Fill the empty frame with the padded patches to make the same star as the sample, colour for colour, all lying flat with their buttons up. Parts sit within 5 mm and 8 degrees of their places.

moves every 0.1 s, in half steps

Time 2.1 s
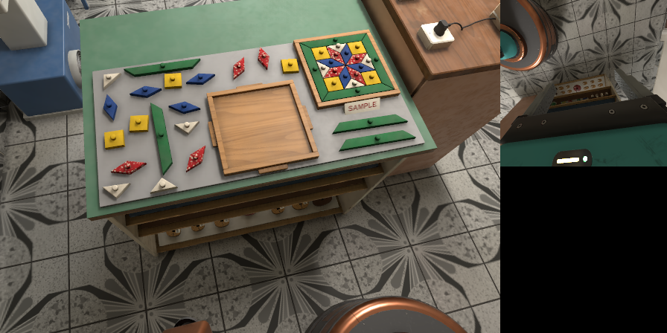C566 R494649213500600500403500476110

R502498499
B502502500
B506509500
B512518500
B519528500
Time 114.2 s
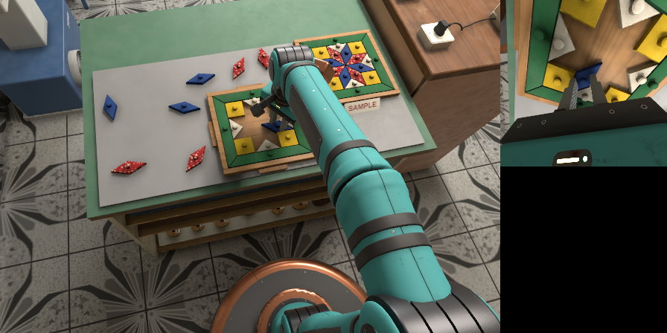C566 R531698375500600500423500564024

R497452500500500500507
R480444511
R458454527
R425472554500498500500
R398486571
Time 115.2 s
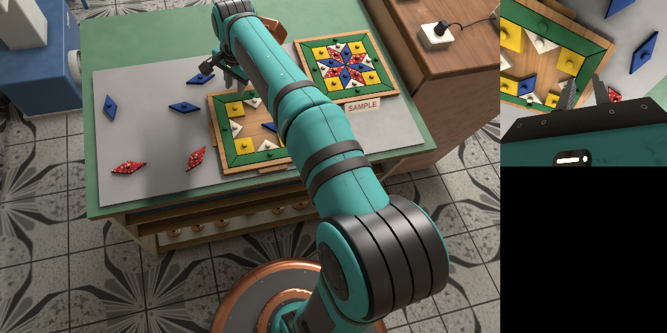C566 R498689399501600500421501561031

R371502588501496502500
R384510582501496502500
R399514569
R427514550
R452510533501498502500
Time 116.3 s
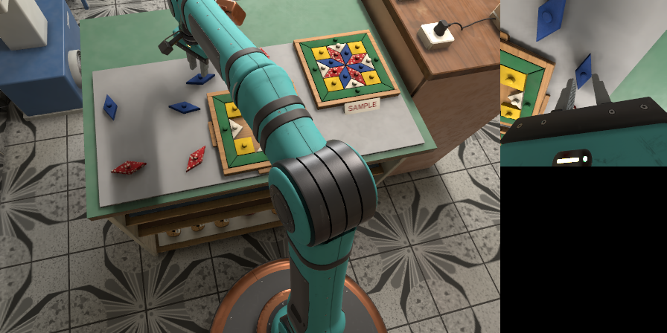C566 R475692415500600500419500559031

R503532500
R503540500
R503534500
R502520499
hold
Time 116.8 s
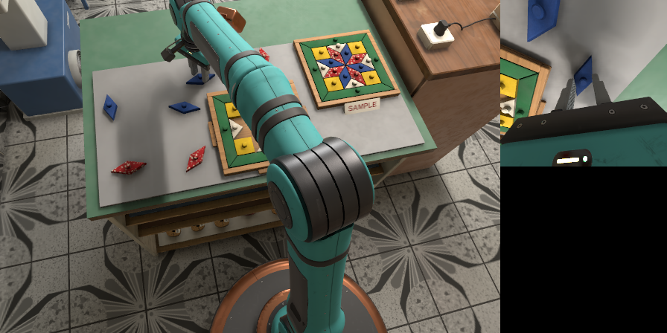C566 R475699415500600500419500559031

hold
R502498499
R502498499500500500469
hold
hold
hold
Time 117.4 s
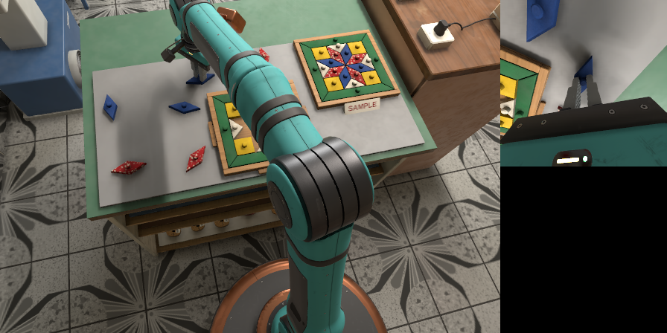C566 R475699415500600500419500559012

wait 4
R502468499
R505440496
R517424490500492500500
R536428478500480500500
R570448460500456500500
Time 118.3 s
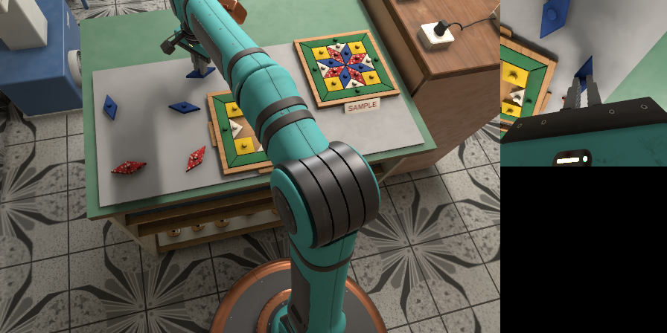C566 R477690414500600500417500556012

R602466441500436500500
R627482424500422500500
R638490418500418500500
R639498417500416500500
R636504420500416500500
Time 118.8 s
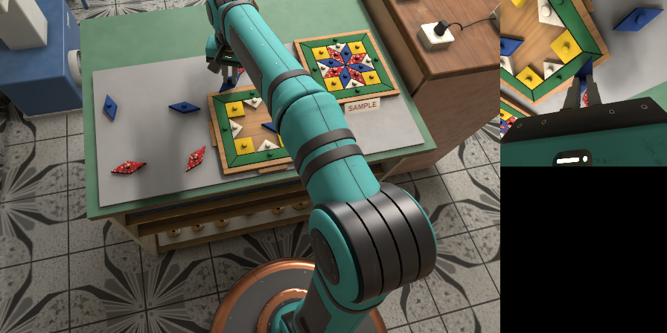C566 R500686401500600500400500509012

R622514429500422500500
R604522439500432498500
R575524454500450498500
R551520467499466498500
R529510482
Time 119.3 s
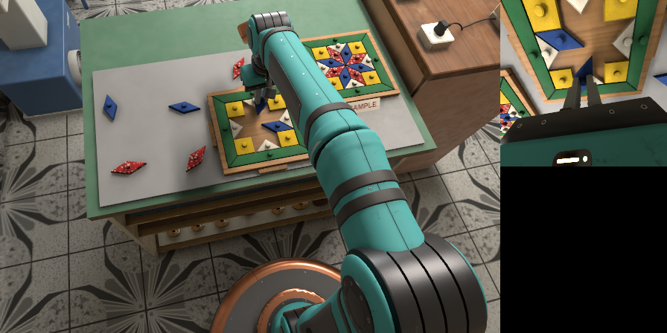C566 R520690389500600500406500465012

R514504492500492500500
hold
hold
hold
R499510497
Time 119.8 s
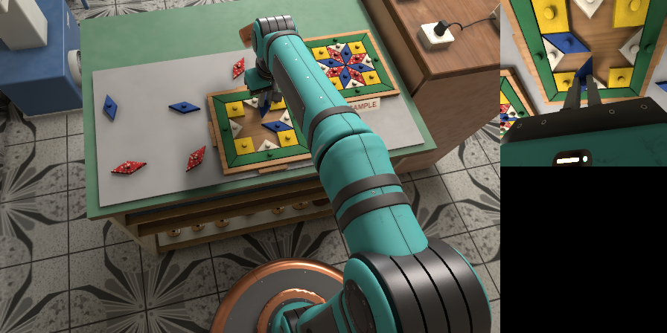C566 R522691389500600500407500462012

R499522497
R499530497
R499532497
R499524497
R499518497
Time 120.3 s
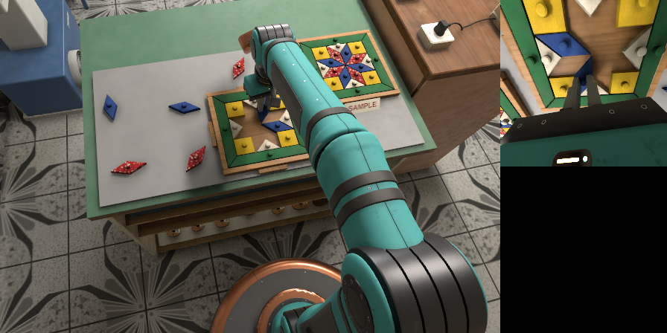C566 R521697388500600500407500462012

R501510498
hold
hold
hold
R501498498500500500512
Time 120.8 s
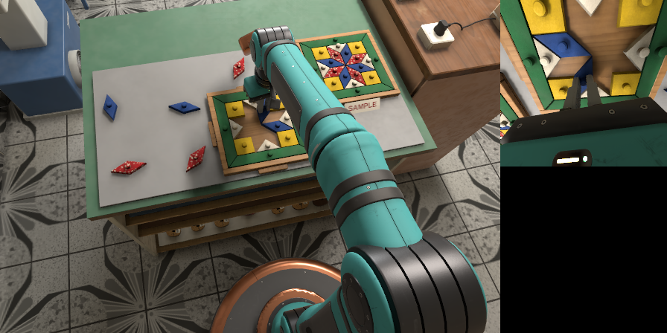C566 R521698388500600500407500462014

hold
hold
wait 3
R499476497
R497454501500500500507
R490446520
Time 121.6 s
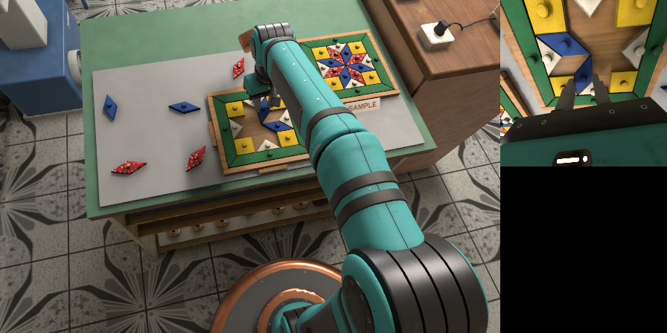C566 R521694388500600500407500462031

R480454544
R462472582500498500500
R448484611
R437494632
R436500636500498500500
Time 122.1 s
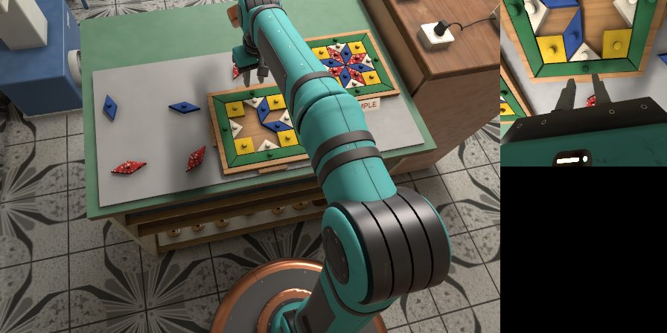C566 R512689407500600500408500461031

R441508625
R450512607
R462514577502498501500
R475510552
R486506527
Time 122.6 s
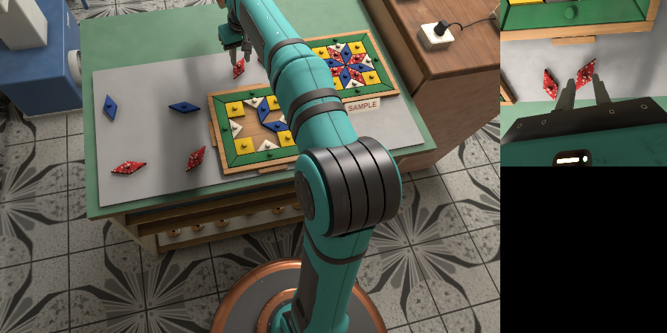C566 R504692426500600500408500460031

R494500513
hold
R500498500500500500500
hold
hold
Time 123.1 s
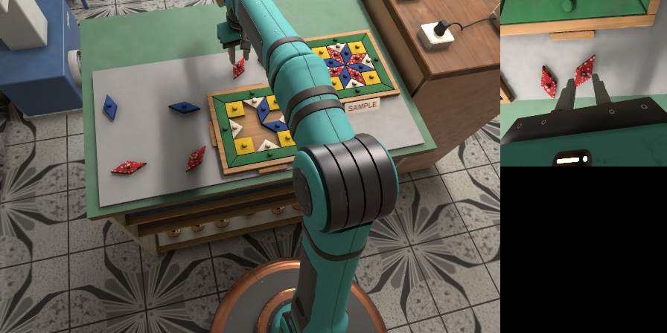C566 R503692427500600500408500460031

R501516498
R501532498
R501540498
R503534499
R501520498
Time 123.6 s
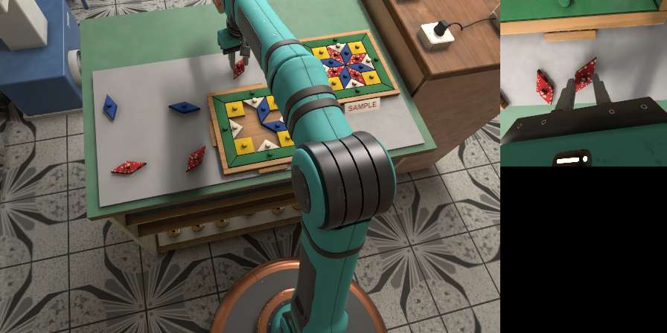C566 R503698427500600500408500460031

R501510498
hold
hold
R501496498500500500469
hold
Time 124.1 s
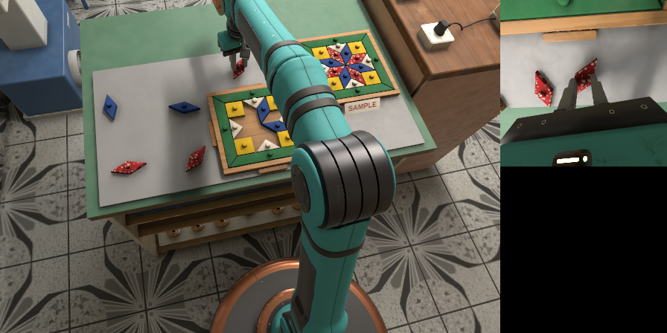C566 R503699427500600500408500460014

hold
hold
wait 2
R501470498
R502442496
R508424486500506500500
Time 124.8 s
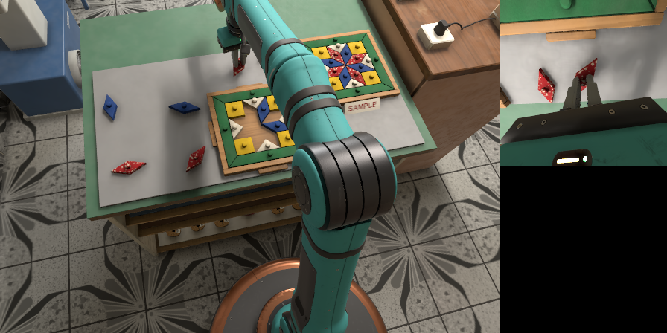C566 R503694427500600500408500460012

R518430469500512500500
R539450436500526500500
R557466404500536500500
R570480381500546500500
R576488371500548500500
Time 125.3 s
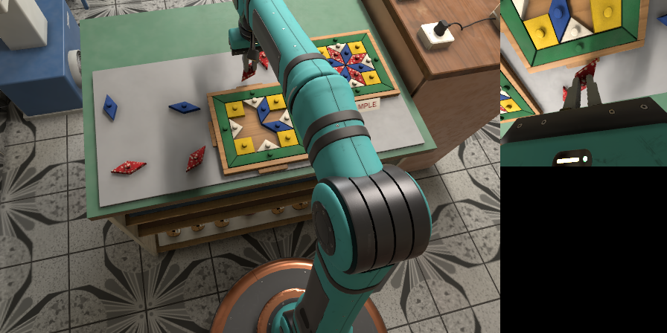C566 R512686411500600500402500480012

R576498370500550500500
R576506373500548500500
R569516384500544500500
R558524401500538498500
R543524426498530498500
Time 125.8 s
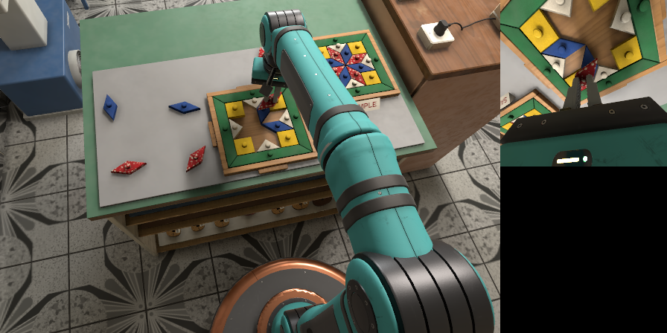C566 R526689388499600501401499512012

R527518451498520498500
R515510474
R506502487500504500500
hold
hold
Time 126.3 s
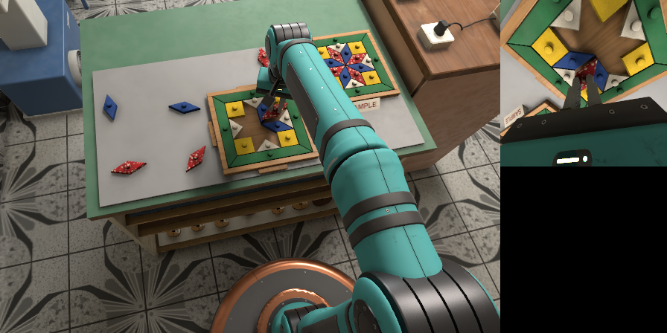C566 R529691384500600500402500518012

hold
R502510500
R502522500
R502532500
R502532500
R502526498
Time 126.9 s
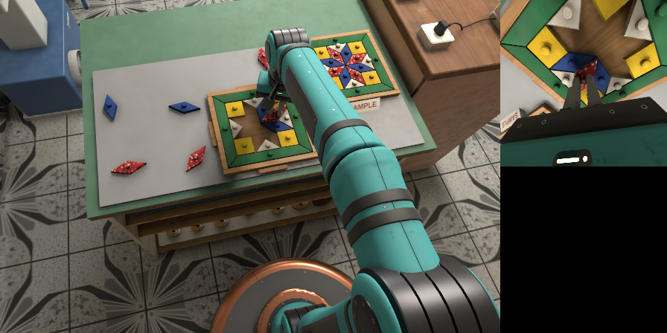C566 R529695384500600500402500518012

R502520498
R500512498
hold
hold
hold
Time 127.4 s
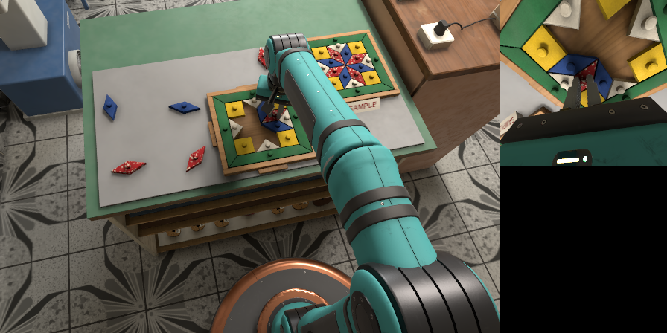C566 R529698384500600500402500519012

R500498498500500500512
hold
hold
hold
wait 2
R500474498
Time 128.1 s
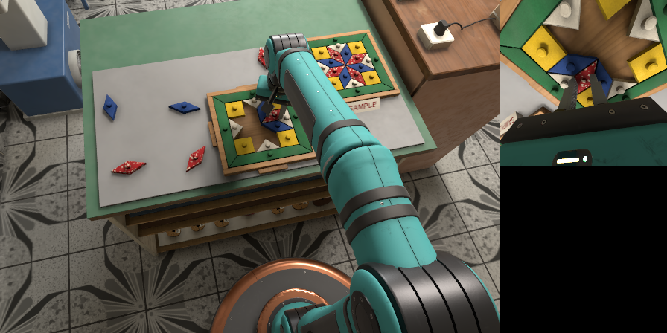C566 R529698384500600500402500519024

R500454502500500500507
R498446521500498500500
R495456548500494500500
R488472590500490500500
R485484620500484500500
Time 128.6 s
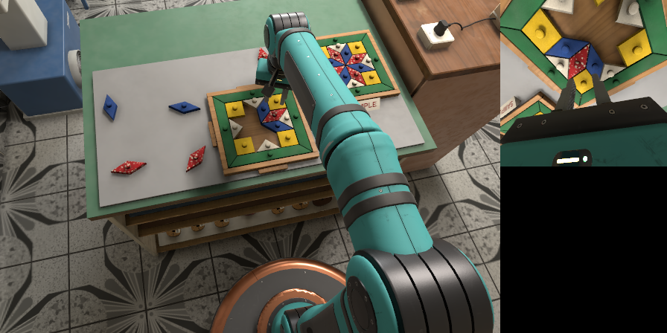C566 R528689392500600500401500515031

R482492643500482500500
R480496650500480500500
R480500651502480500500
R480502650502478500500
R483508635502480500500
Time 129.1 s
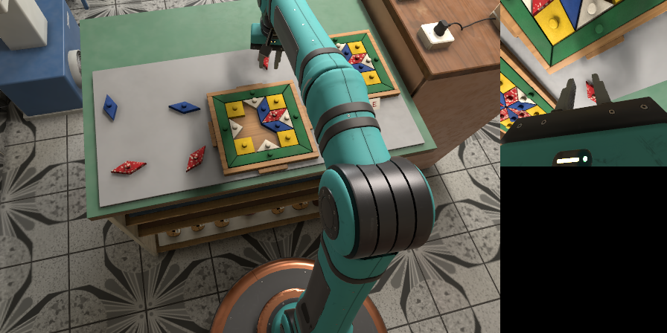C566 R524689423500600500400500501031

R484514616500484502500
R489514584502488502500
R492510556
R497504530502496500500
hold
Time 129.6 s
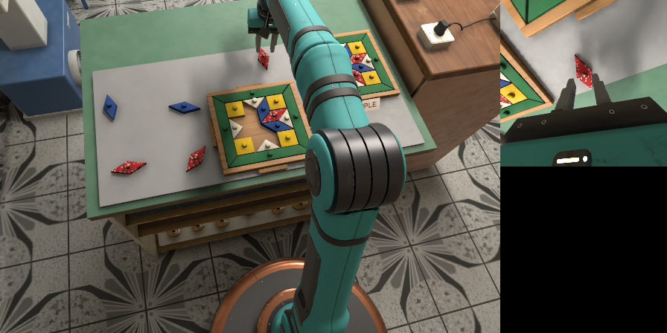C566 R522692437500600500400500494031

hold
hold
hold
R498516498
R498534498
R498542498
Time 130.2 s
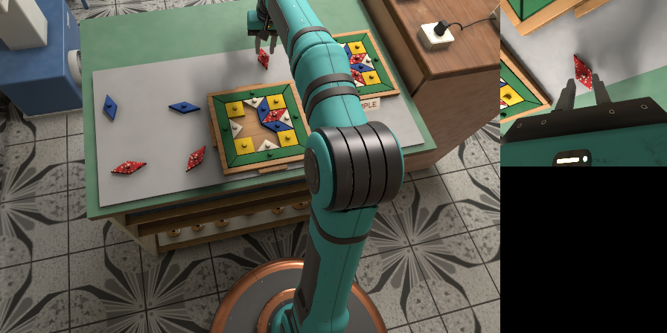C566 R522695438500600500400500494031

R498534498
R500518498
R500508498
hold
hold
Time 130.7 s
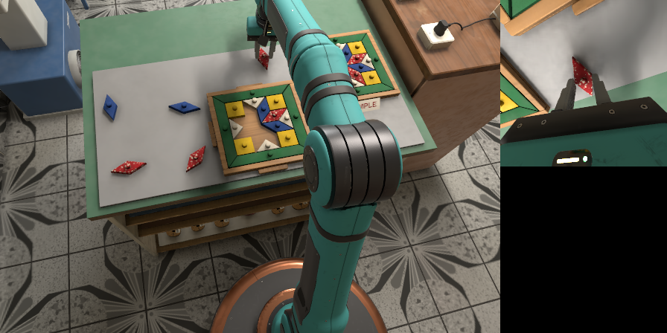C566 R522699438500600500400500494031

R500498498500500500469
hold
hold
hold
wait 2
R500468498
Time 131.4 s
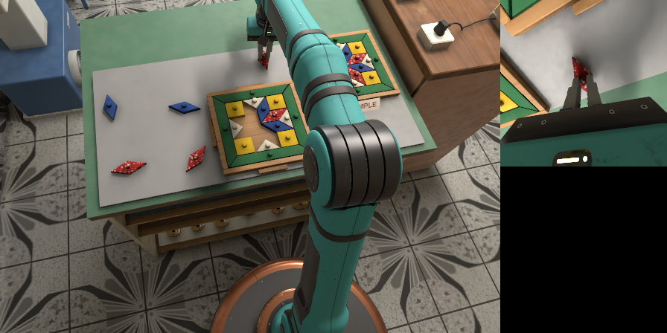C566 R522699438500600500400500494012

R498440496
R497424482500496500500
R492428461500492500500
R487448423500484500500
R479466386500476500500
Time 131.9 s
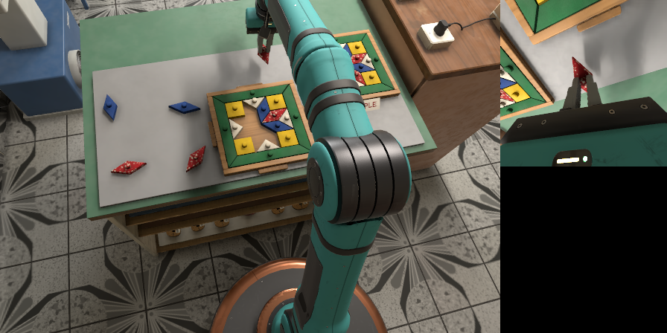C566 R521687431500600500401500489012

R476480359500472500500
R475490347500470500500
R473498345500470500500
R475506347498470500500
R477516361498472501500
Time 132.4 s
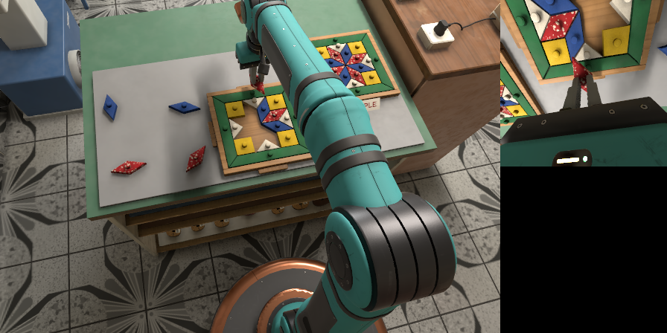C566 R515686401500600501405501468012

R480524383497476501500
R486524414499482502500
R491518442500488500500
R496510468
hold
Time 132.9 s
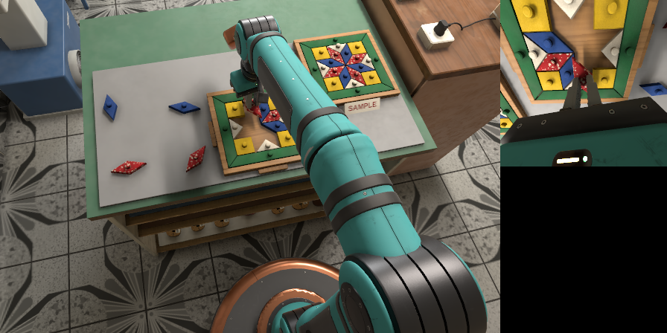C566 R513690387500600500409500458012

hold
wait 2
R499510497
R498522499
R498532499
R499532497
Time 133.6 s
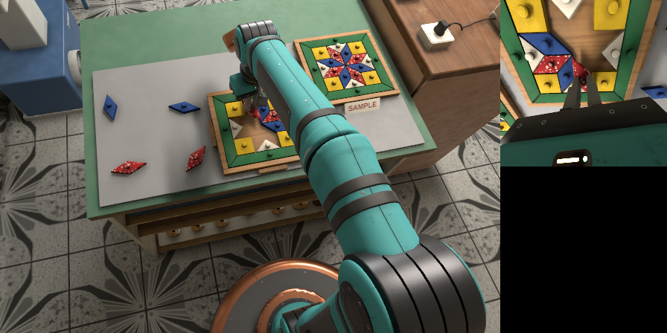C566 R513694386500600500409500458012

R501526498
R501518498
R501510498
hold
hold
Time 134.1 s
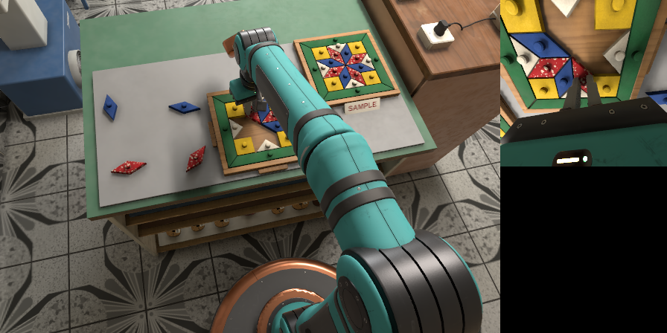C566 R513698386500600500409500458012

hold
R501498498500500500512
hold
hold
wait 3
R501474498
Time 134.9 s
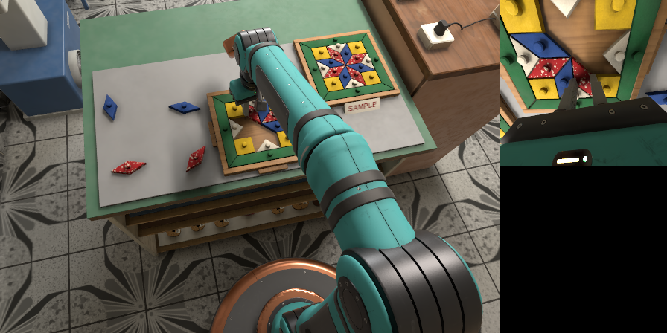C566 R513698386500600500409500458024

R496454498500500500507
R473444501500498500500
R444454502500496500500
R400472506500492500500
R363484508500488500500
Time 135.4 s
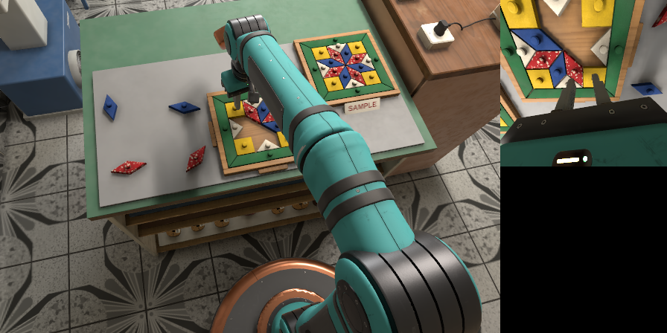C566 R508690387500600500410500457031

R337494510500484500500
R331500510499482502500
R346506508499484502500
R367512507499486502500
R402514504
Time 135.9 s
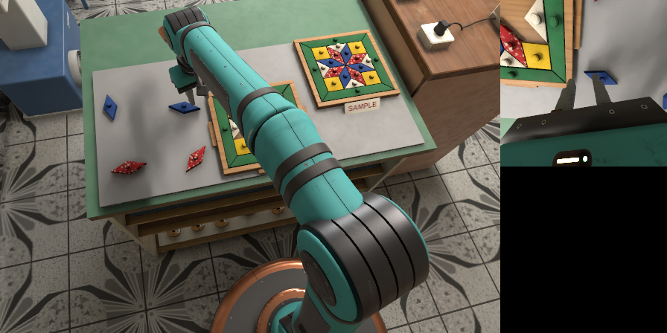C566 R474690389501600500415500447031

R434512503501494503500
R466506501
hold
hold
R501498498
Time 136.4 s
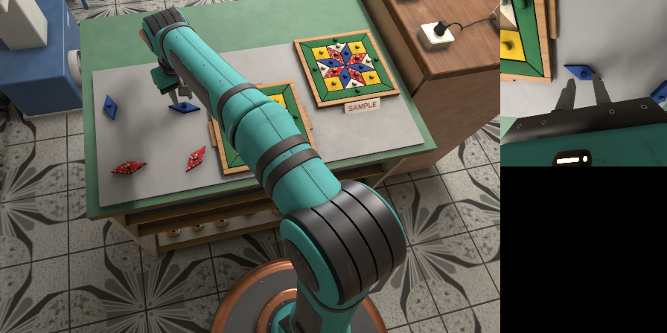C566 R465692389500600500417500445031

hold
hold
R503516499
R503534499
R503540499
R501534498
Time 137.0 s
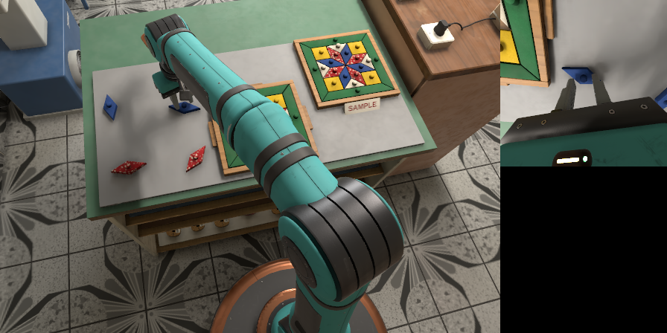C566 R465697390500600500417500445031

R501520498
hold
hold
hold
R503498499500500500469
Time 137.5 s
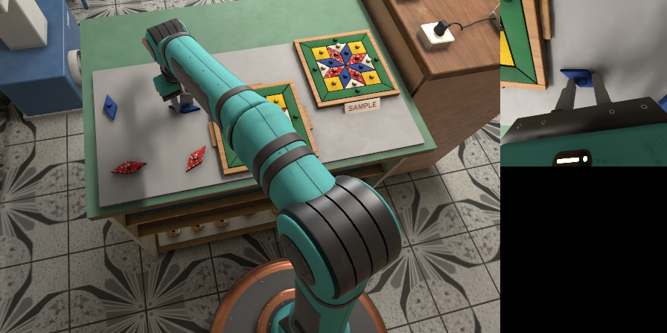C566 R465699390500600500417500445027

hold
hold
hold
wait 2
R501468498
R505440496
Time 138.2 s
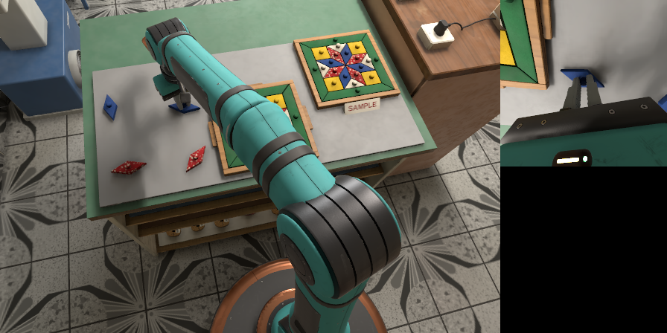C566 R465699390500600500417500445012

R519422493
R545428487500502500500
R587450478500506500500
R625468468500510500500
R653484459500512500500
